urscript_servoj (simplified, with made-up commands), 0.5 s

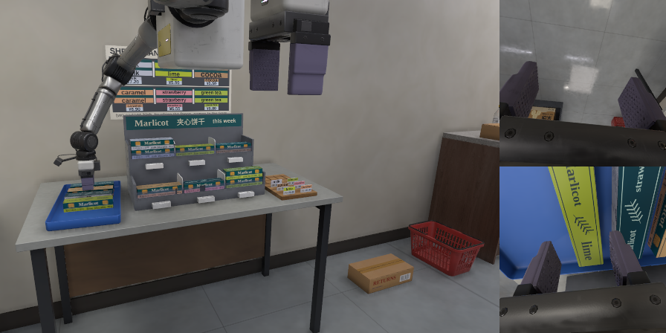R joints 44 59 -105 87 59 -37 -132, 334 -425 103, 0 0 -100, -2 -100 0, 58. L joints 91 33 91 124 90 88 23, 49 622 525, 0 0 -100, 0 -100 0, 94. Torso joints 627. Base. Camera 245 996 529, -37 -89 -25, -92 38 3
right: servoj([0.7753, 1.0363, -1.8303, 1.5115, 1.0233, -0.6521, -2.3089])
right: rq_move(98)
left: servoj([1.5861, 0.5826, 1.5933, 2.1575, 1.5774, 1.5375, 0.4013])
left: rq_move(0)
set_torso([0.627])
set_base([0.000, 0.000, 0.0000])

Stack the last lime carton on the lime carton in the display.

right: servoj([0.7423, 0.9643, -1.8328, 1.3840, 1.0694, -0.5994, -2.3598])
set_base([0.000, 0.000, -0.0003])
